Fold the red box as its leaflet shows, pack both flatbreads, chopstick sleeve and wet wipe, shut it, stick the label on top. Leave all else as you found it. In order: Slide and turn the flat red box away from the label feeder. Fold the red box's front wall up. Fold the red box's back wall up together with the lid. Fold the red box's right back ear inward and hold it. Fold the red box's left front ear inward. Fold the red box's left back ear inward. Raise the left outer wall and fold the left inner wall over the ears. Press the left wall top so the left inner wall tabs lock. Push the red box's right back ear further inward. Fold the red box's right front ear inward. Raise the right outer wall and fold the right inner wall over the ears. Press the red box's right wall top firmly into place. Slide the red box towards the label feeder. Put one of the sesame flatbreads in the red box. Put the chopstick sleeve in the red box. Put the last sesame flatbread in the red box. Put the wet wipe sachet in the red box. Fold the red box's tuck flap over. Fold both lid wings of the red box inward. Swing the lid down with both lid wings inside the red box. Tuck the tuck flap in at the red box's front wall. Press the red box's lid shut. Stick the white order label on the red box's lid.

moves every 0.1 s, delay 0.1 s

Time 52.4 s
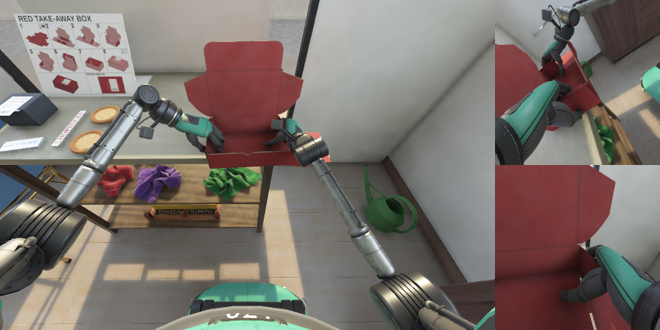C552 R526610374452576544543476587076t525506625i521599625m504594625r488590622l472591608e574599255 L472609355512599500401512495012t515453622i521426625m504425625r488424621l472426609e417578279 E500545

Lm500508498r500505500
Lr500504500l500502500
Lt505470481m500506499r500504500
Li500516496r500504499l500502500
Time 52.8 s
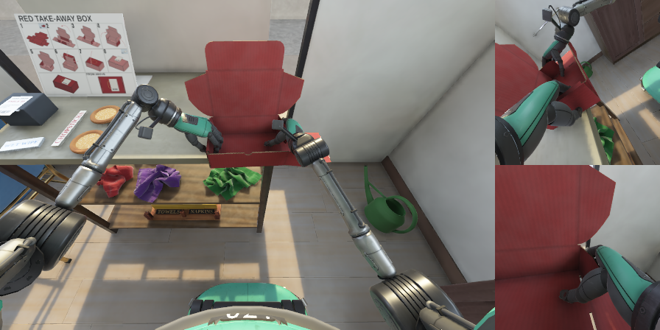C552 R526610374452576544543476587076t525506625i520599625m504594625r488590622l472591608e574599255 L472609355512599500401512495006t515450621i521430624m504429624r487429621l472427609e417578279 E500545

Lt505469481i500516496m500507499r500504499l500503500
Lt505468480i500516495m500506498r500504499
L501499501i499516495m500506498l500503500
L499500501t505468480
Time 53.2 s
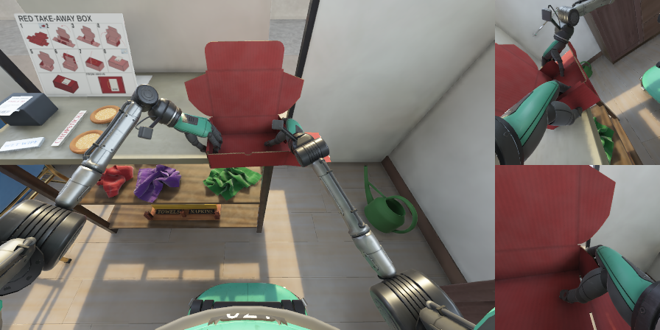C552 R526610374452576544543476587076t525506625i520599625m504594625r488590622l472591608e574599255 L472609355511599500401511495003t515450622i521432624m504431624r487430621l472429609e417578279 E500545

L499500501
L499500501r501504500
hold
hold
hold
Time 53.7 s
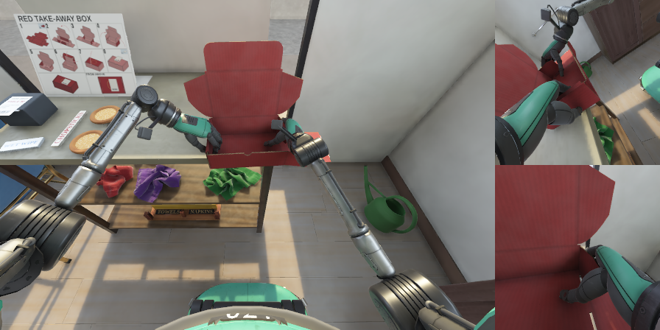C552 R526610374452576544543476587076t525506625i521599625m504594625r488590622l472591608e574599255 L471609355511599500401511496003t515449622i521431624m504430624r488430621l472429609e416578279 E500545

Lt504469480r500505499
L500498501
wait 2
L503501501500499504500
L506503501500499509500
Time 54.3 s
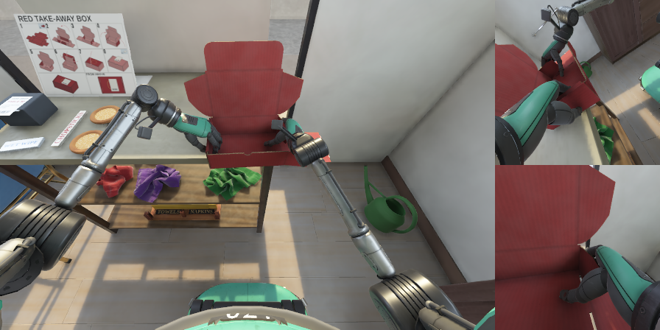C552 R526610374452576544543476587076t525506625i521599625m504594625r488590622l472591608e574599255 L472609355509600500400509496003t515449622i521431624m504431624r487431621l472430609e417577280 E500545

L509505501500499511500
L510508501499499510500t503476486i500512497m500505499l501501500
L510507501t501491496i500504500m500501500r500501500l500499500
L508505501499500500500t500499499i500498500m500498500r500498500
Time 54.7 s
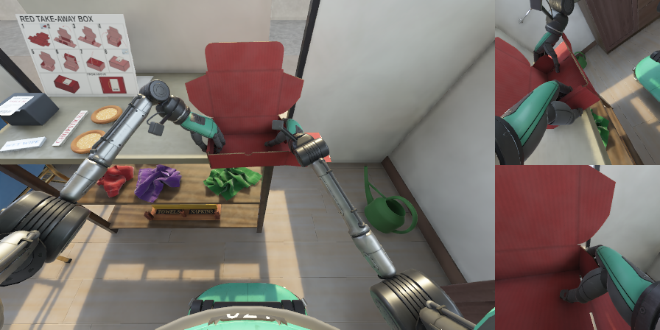C552 R527610374452576544542476587075t525507625i520599625m504594625r488590622l472591608e575599256 L473609355496600500400496494005t515453623i521434624m504433624r488433621l473431609e419576283 E500545

L507503501500500497500t500498499i500496501m500496501r500496501l499497500
L506499501500500496500t500497498i500495500m500496500r500496500l500497500
L504487502500500496500t500495498i500496500m500496500r500496500l500497500
L503472504500500496500t499499498i500493500m500494500r500494500l500495500
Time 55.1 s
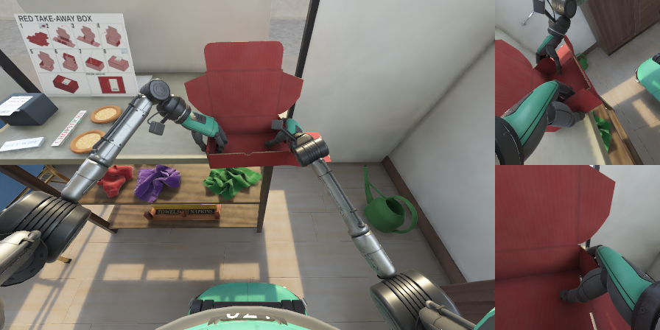C552 R526610374452576544543476587076t525506625i520599625m504594625r488590622l472591608e574599255 L475607355501600500400501494018t516462625i521429624m504428624r488428621l473427609e418576282 E500545

L501462505500500496500t499508498i500494501m500496501r500496500l500497500
L498462505500500496500t499514498i500497501r500499500l500499500
L488470507500500497500t499515499i500501501m500501501r500503500l500503500
Rt490492499 L481480509t500508500i500503500m500503500r500504500l500504500
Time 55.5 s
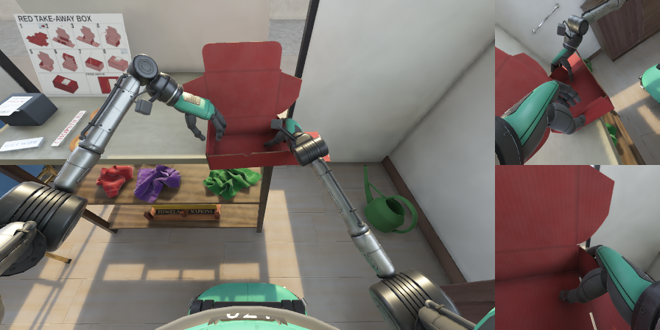C552 R526610374452576544542476588076t525505625i521598625m504594625r488590622l472591608e574599255 L473592357506600501400506494035t515474623i521424625m504424625r488425621l473425609e418571285 E500545

L485495507t500502501i500504500m500504500r500504500
L494507503t501499501i500504500m500504500r500503500
L499512501i500504500m500504500
L500511501t500499500i500503500
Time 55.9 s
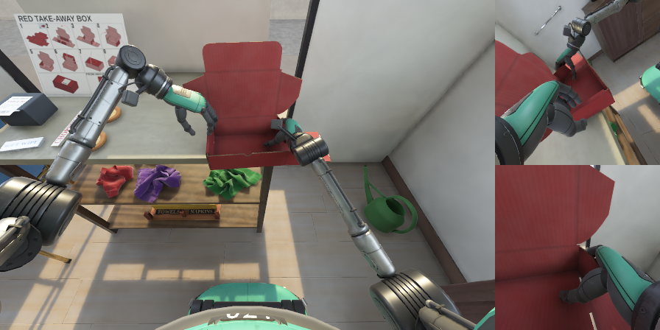C552 R526610374452576544542476587076t525505625i521598625m504594625r488590622l472591608e574599255 L469592359506600501400507494032t515476624i521429625m504429625r488430621l473428609e417571286 E500545

L500510501
L500510500499500500500
L499510500499500500500m500500501
Lm500499502
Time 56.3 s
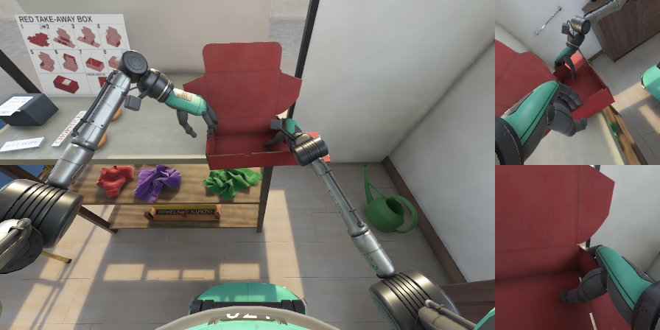C552 R526610374452576544542476587076t525505625i521598625m504594625r488590622l472591608e574599256 L469593359508600501400508494029t515476624i521431625m504432624r488430621l473428609e417571286 E500545

hold
Lm501498503
L499510501i500499501
L499512501m501497503
L498514500i500498501
L498515500m500496503
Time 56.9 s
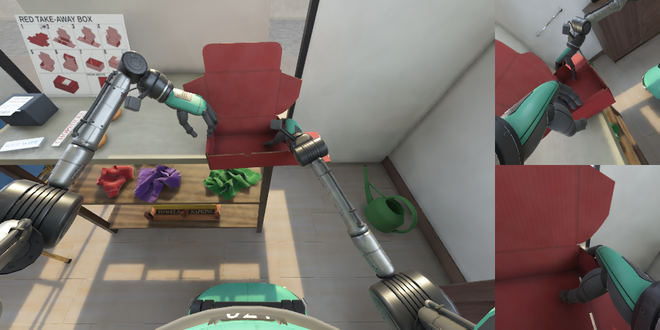C552 R526610374452576544543476587076t525505625i521598625m504594625r488590622l472591608e574599256 L470593360509600502401509495028t515476624i521432625m504433624r488430621l473428609e417572286 E500545

hold
Lm500495504
Li500497500
L499512500t500503500i500493500m500491504r500497500l500497500
L505499498499499503500t500505500i500490500m500488504r500495500l500495500
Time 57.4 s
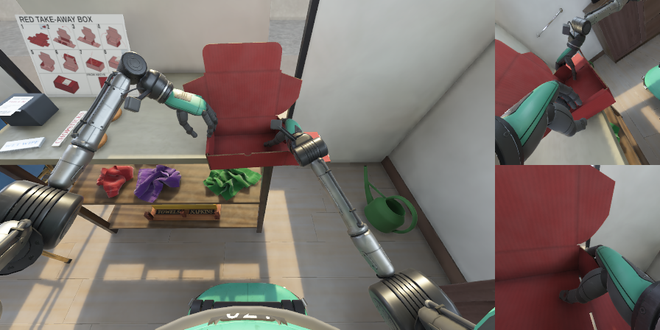C552 R526610374452576544543476587076t525505625i521598625m504594625r488590622l472591608e574599256 L470593360509600502401509495029t515476624i521431625m504433624r488430621l473428609e417572286 E500545

L515486497501498504500i500494500m500486504
L531486503505497505500i500499500m500490501
L541496510507497505500i500502500m500502498
L537516511506498503500m500505498
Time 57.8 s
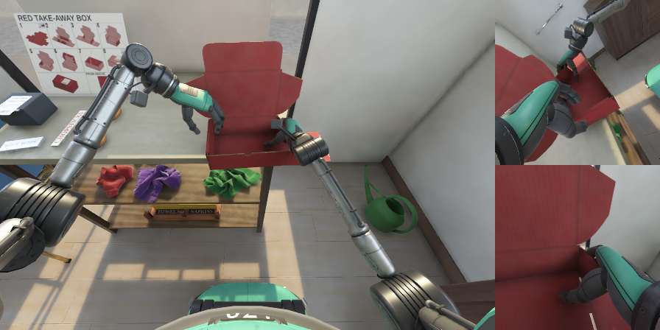C552 R526610374452576544542476587076t525505625i521597625m504594625r488590622l472591608e574599255 L479589360503600507400504491043t515480624i521424625m504420627r488425621l473423609e421571288 E500545

L525531508504499502500m500505498
L513543504502499501500
L506545502m500501500
L502535501
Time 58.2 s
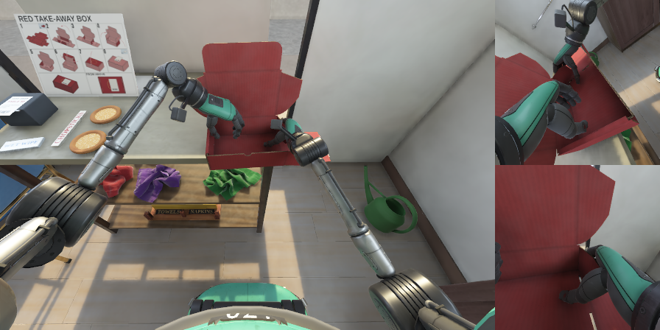C552 R526610373452576544543476587076t525505625i521597625m504594625r488590622l472591608e574599255 L488603362500599512401501490040t515481624i521425625m504425625r488425621l473423609e426576286 E500545

R499511501l500498501 L500521501
R499504503501499499500t490491500i500500501m500502500r500503500l500501500 L500513501
R501496506501498499500t490499499i500499500m500497500r500497500l500495501 L500512500
R516490508500497498500t491505499i501500500m500491500r500491500l500489501 L499509500
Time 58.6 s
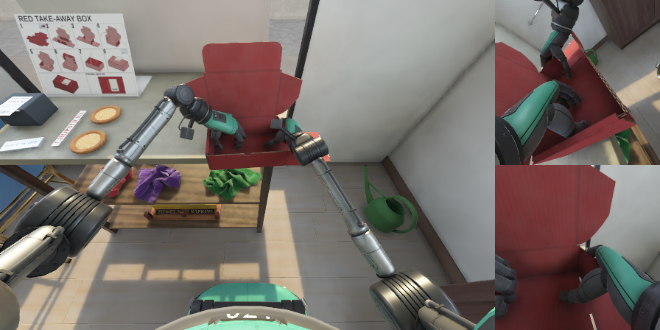C552 R526610374452576543542476588079t523502626i520597626m504595625r488591622l472591608e574599256 L488611363501599512401502490040t515481624i521426625m504425625r488425621l473423609e426578285 E500545

R531488509499494497500t495505499i501502500m500488500r500488500l500487500 L499509500500500500500
R533491508495486495500t499507499i500502500m500488500r500488500l500490500 Lt500500501
R527495508492479494500t500508500m500488500r500495500l500496500
R523498509490476493500t500509500m500490500r500495500l500498500
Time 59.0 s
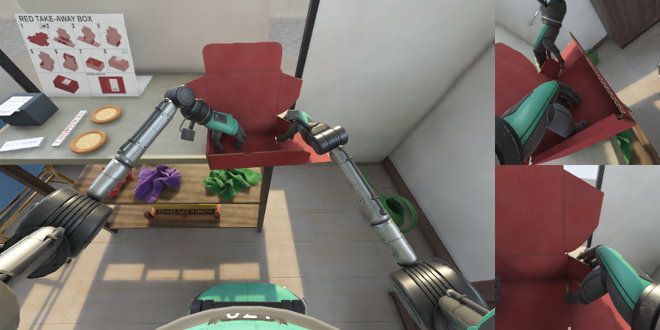C552 R536606377451581533527479594065t515509625i521598626m504581626r488577622l472576609e590590263 L489611363500599513401502490040t515481624i521426625m504425625r488425621l473423609e426578285 E500545

R521498509490475493500t500510500m500495500r500496500 L498509500
R519498508490475493500t500501499i500498500m500499499r500505500l500507500
R517498507490477494500t500505499i500493500m500498499r500505500l500506500
R510498504494485497500t499503500i500496500m500499500r500498500l500498500 Lt500499501
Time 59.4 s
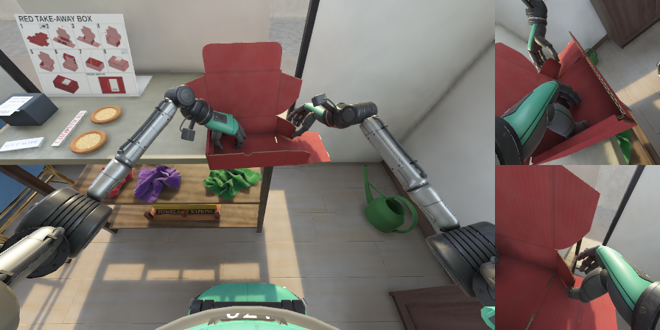C552 R545605378453588502490492599053t515517624i521596626m504574625r488578622l472579610e597577275 L489611363500599513401501490040t515481624i521426625m504425625r488425621l473423609e426578285 E500545

R503499502i500493500l500496500
Ri500490500r500495500l500496500 Lt500499500
Rt500501500i500489500
Ri500489500
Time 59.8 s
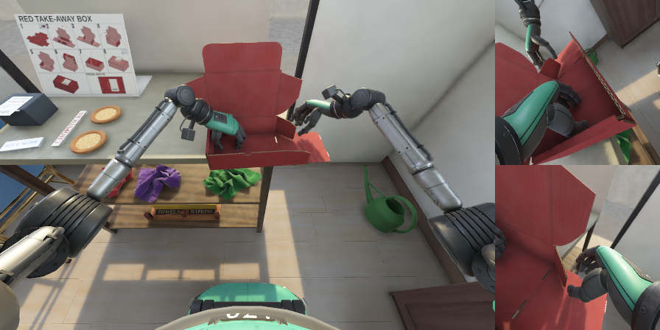C552 R547605379454589495481495598043t515521625i521585626m504573625r488573622l472576609e597576277 L488611363500599513401501489040t515481625i521425625m504425625r488425621l473423609e426578285 E500545

Ri500489500l500499500 Lt501499500
Rt500505499i500500499m500498500
R499500501t501500500i500498500m500499500
Rt500499500i500497500
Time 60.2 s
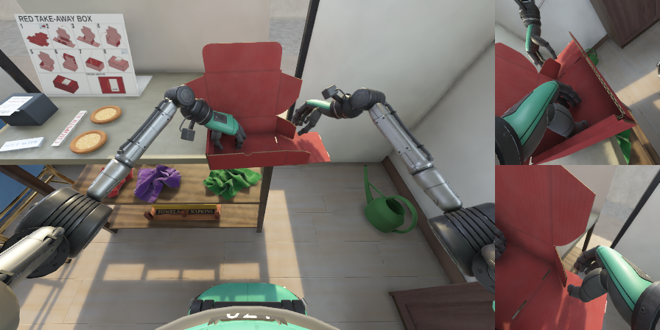C552 R547605379454589495481495598036t515524624i521577625m504572625r488573622l472575609e597576277 L489611363500599513401501490040t515481624i521426625m504425625r488425621l473423609e426578285 E500545

hold
hold
hold
R495499488501499498500 L499511501
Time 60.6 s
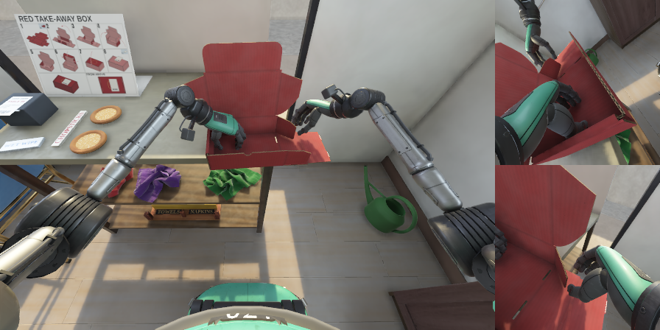C552 R546604378454589495481495598036t515522624i521573625m504572625r488573622l472575609e597576277 L489611363500599513401501490040t515481624i521425625m504425625r488425621l473423609e426578285 E500545

R489498476503497497500 L499512501
R483499473505496495500 Lt501499500i499500501
R479500478507495494500
R474502485509495494500
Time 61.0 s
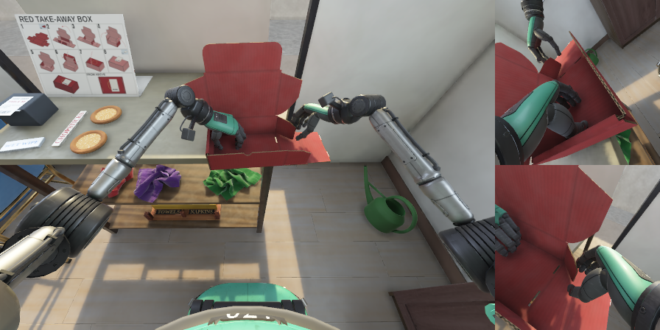C552 R541603369460592499476490597036t515522624i521573625m504572625r488573622l472575609e601578270 L489611363500599513401502490041t515482624i521426625m504425625r488425621l473423609e426578285 E500545

R470502491511495495500 Lt501498500i500499500
R470503499513496495500i500499500 L498513500
R472504506514497496500 Lt501497500
R477504511514497496500i501499500
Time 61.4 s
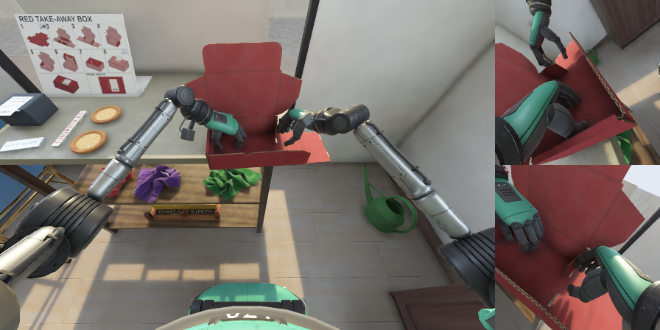C552 R530604367467593514469475592035t515522624i521572625m504572625r488573622l472575609e598582268 L489611363501599513401502490041t515482624i521426625m504425625r488425621l473423609e426578285 E500545

R481504512513497497500 Li500499500
R489503509509498498500
R498502504502500500500i500501500m500502500
R512500499493502502500 Lt501497501
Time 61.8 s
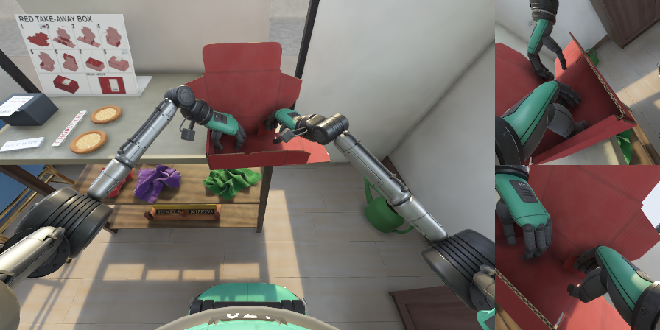C552 R523605370470591528465462586034t515522624i521571625m504571625r488573622l472575609e595584268 L489611363500599513401502490041t515481624i521426625m504425625r488425621l473423609e426578285 E500545

R523499496486503504500m500503501e515487502
R530498494483503504500
R532498492484503503500m500501500
R535497486491501500500m500499500
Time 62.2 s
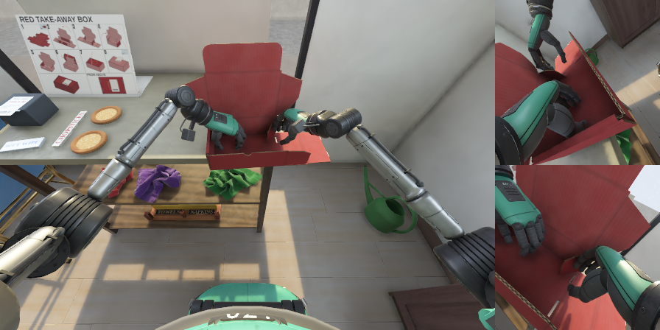C552 R533604367466593511471478593036t515522624i521572625m504573626r488573622l472575609e602579268 L489611363500599513401501490040t515481625i521426625m504425625r488425621l473423609e426578285 E500545

R538496481498500497500
R540497478503499494500
R537497475505498493500
R523499465504499495500 Lt502497500i501500501
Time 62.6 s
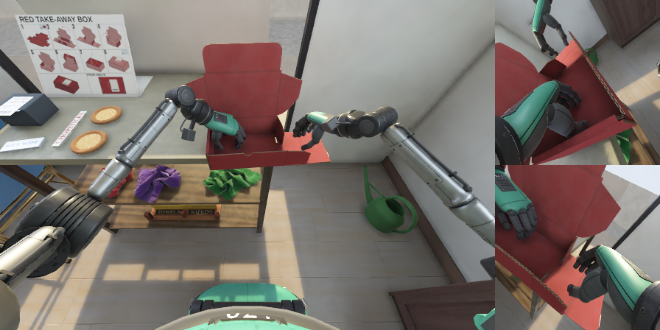C552 R550602358471595511470480593036t515522624i521572625m504572626r488573622l472575609e615573256 L489611363500599513401501490040t515481625i521426625m504425625r488425621l473423609e426578285 E500545

R503502459
R477503474
R462502498499499500500
R470500520499496500500 Li500499500
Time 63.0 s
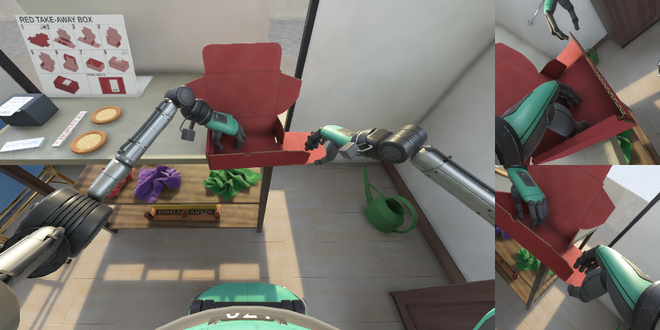C552 R548602345474596513469479593036t515522624i521572625m504572626r488573622l472575609e617573250 L488611363500599514401502489040t515481625i521426626m504425625r488425621l473423609e426578285 E500545

R487499531499494500500
R498500523 L499513500
hold
R501501503
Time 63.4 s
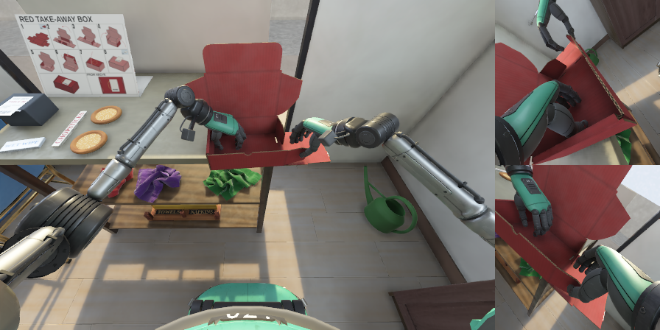C552 R542602353473596511463480591037t516520624i521572625m504572626r488573622l472575609e612575257 L489611363500599513401501490040t515481625i521426626m504425625r488425621l473423609e426578285 E500545

Lt501497499
R499501505500499500500
R492501515500495500500t498502500
R483501525500491500500 Lt501497500
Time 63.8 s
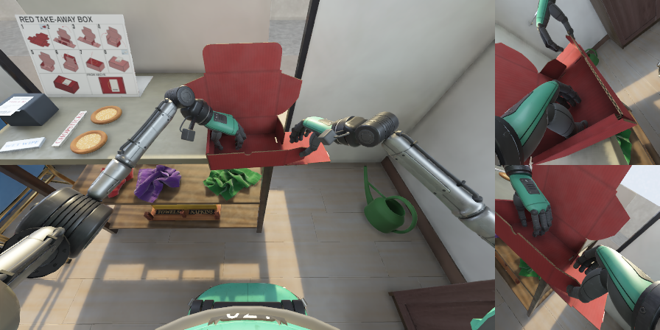C552 R542602354473596511462479590037t516520624i521572625m504572626r488573622l472575609e611576260 L489611363501599513401502490040t515481624i521426625m504425625r488425621l473423609e426578285 E500545

R474500525499488500500t498503500
R468500517499488500500
R465501506497489498500t499504500
R464502497494489496500m501503500 Li501499500
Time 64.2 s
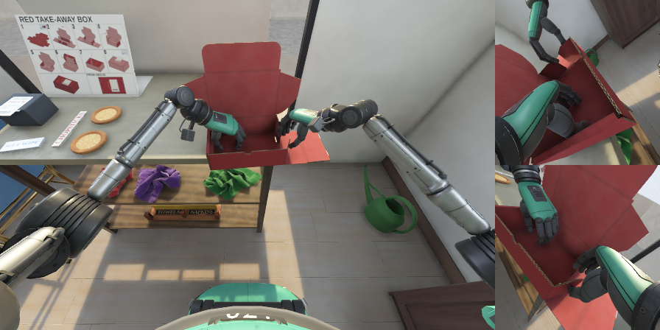C552 R530601362472596505447481583035t512521625i522571625m503570625r488573622l472575609e601577272 L488611363501599513401502489040t515481624i520426625m504425625r488425621l473423609e426578285 E500545

R466503488493489495500t503503499i499501500
R472503483493490495500
R484502487496494497500
R495500497t503500500
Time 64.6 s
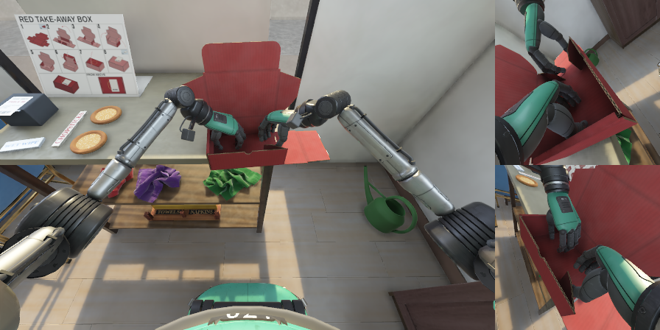C552 R517602355480598492434492575034t513524624i521573625m504573625r488573622l472575609e595576278 L489611363500599513401502489040t515481624i521426625m504425625r488425621l473423609e426578285 E500545

R505494510t503499500 Lt501497501
R512485518t503495501i500503500m500503500r500503500l500503500
R521473517499502502500t502489501i500508500m500508500r500508500l500509500
R532467512498505504500t500489500i500507500m500507500 Lt501497501
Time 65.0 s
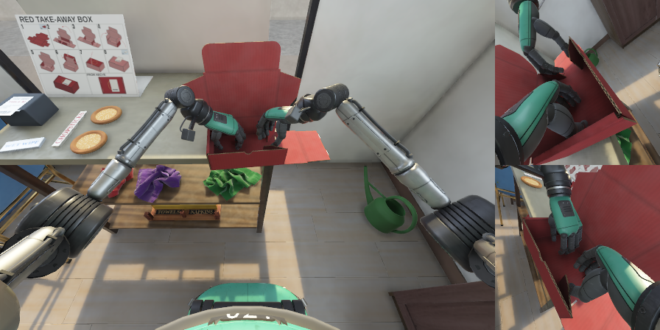C552 R520597359479597491434493574038t516521624i521575625m504575625r488573622l472577610e595573280 L489611363500599513401501489040t515480624i521425625m504425625r488425621l473423609e426578285 E500545

R545478504497511509500t499493500r499506500
R554494498495517514500t498498500r500502500
R558505494494520517500 Lt501498500i501501501
R557509493494519518500
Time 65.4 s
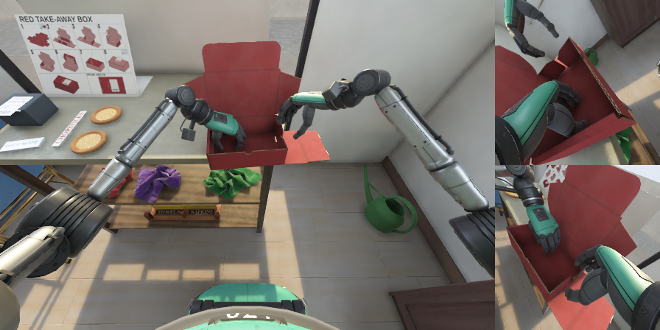C552 R540589360462592492451487586053t515512624i521580625m504580625r487581622l472583609e608573268 L488611363499599513401501489040t515480625i521425625m504425625r488425621l473423609e426578285 E500545

R554518491495516519500
R551526489496513520500
R549532488496510521500
R548535488496509522500 Li500500499
